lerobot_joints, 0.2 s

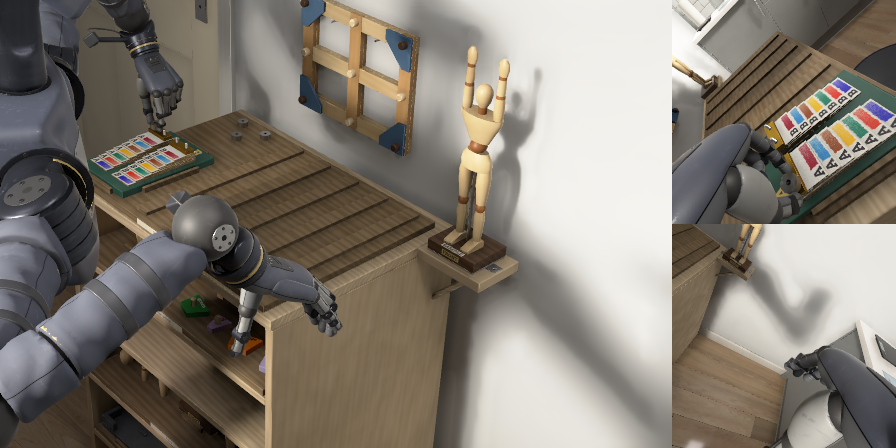R joints 108 108 -83 137 -83 74 -168, 341 -360 257, 0 0 -100, 94 34 0, 96, tips 15 -12 123, 21 106 124, 4 106 125, -13 107 122, -28 104 102. L joints -18 118 -53 79 11 66 38, 272 607 75, 0 0 -100, -42 91 0, 12, tips 15 -27 125, 16 -64 126, 7 -45 63, -10 -43 55, -22 -42 51. Torso joints 643. Base. Camera 126 -1453 1109, 21 82 -53, 97 -23 4
{"right_j1.pos": 107.8, "right_j2.pos": 107.8, "right_j3.pos": -82.9, "right_j4.pos": 137.3, "right_j5.pos": -83.0, "right_j6.pos": 73.7, "right_j7.pos": -168.5, "right_grip.pos": 100, "right_thumb_x.pos": 15.0, "right_thumb_y.pos": -12.0, "right_thumb_z.pos": 123.1, "right_index_x.pos": 21.1, "right_index_y.pos": 105.6, "right_index_z.pos": 124.2, "right_middle_x.pos": 3.9, "right_middle_y.pos": 106.3, "right_middle_z.pos": 125.3, "right_ring_x.pos": -12.5, "right_ring_y.pos": 106.7, "right_ring_z.pos": 121.6, "right_little_x.pos": -28.2, "right_little_y.pos": 104.4, "right_little_z.pos": 102.2, "left_j1.pos": -17.7, "left_j2.pos": 117.7, "left_j3.pos": -53.2, "left_j4.pos": 78.6, "left_j5.pos": 11.2, "left_j6.pos": 66.1, "left_j7.pos": 38.4, "left_grip.pos": 13, "left_thumb_x.pos": 15.5, "left_thumb_y.pos": -27.0, "left_thumb_z.pos": 124.6, "left_index_x.pos": 16.5, "left_index_y.pos": -63.9, "left_index_z.pos": 125.8, "left_middle_x.pos": 6.7, "left_middle_y.pos": -45.0, "left_middle_z.pos": 62.6, "left_ring_x.pos": -10.1, "left_ring_y.pos": -43.3, "left_ring_z.pos": 55.4, "left_little_x.pos": -22.0, "left_little_y.pos": -42.1, "left_little_z.pos": 51.2, "t1.pos": 642.7, "forward.pos": 0.0, "left.pos": 0.0, "turn_left.pos": 0.0}

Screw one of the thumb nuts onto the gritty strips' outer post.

{"right_j1.pos": 107.8, "right_j2.pos": 107.7, "right_j3.pos": -82.8, "right_j4.pos": 137.3, "right_j5.pos": -82.9, "right_j6.pos": 73.8, "right_j7.pos": -168.5, "right_grip.pos": 100, "right_thumb_x.pos": 14.9, "right_thumb_y.pos": -12.0, "right_thumb_z.pos": 123.1, "right_index_x.pos": 21.1, "right_index_y.pos": 105.6, "right_index_z.pos": 124.3, "right_middle_x.pos": 3.9, "right_middle_y.pos": 106.3, "right_middle_z.pos": 125.3, "right_ring_x.pos": -12.6, "right_ring_y.pos": 106.7, "right_ring_z.pos": 121.6, "right_little_x.pos": -28.2, "right_little_y.pos": 104.3, "right_little_z.pos": 102.2, "left_j1.pos": -10.0, "left_j2.pos": 121.5, "left_j3.pos": -64.4, "left_j4.pos": 89.1, "left_j5.pos": 28.3, "left_j6.pos": 51.5, "left_j7.pos": 45.9, "left_grip.pos": 16, "left_thumb_x.pos": 15.9, "left_thumb_y.pos": -26.3, "left_thumb_z.pos": 124.5, "left_index_x.pos": 16.5, "left_index_y.pos": -66.4, "left_index_z.pos": 125.8, "left_middle_x.pos": 6.7, "left_middle_y.pos": -45.0, "left_middle_z.pos": 62.5, "left_ring_x.pos": -10.4, "left_ring_y.pos": -42.8, "left_ring_z.pos": 55.6, "left_little_x.pos": -21.4, "left_little_y.pos": -41.3, "left_little_z.pos": 51.5, "t1.pos": 642.0, "forward.pos": 0.0, "left.pos": 0.0, "turn_left.pos": 0.0}
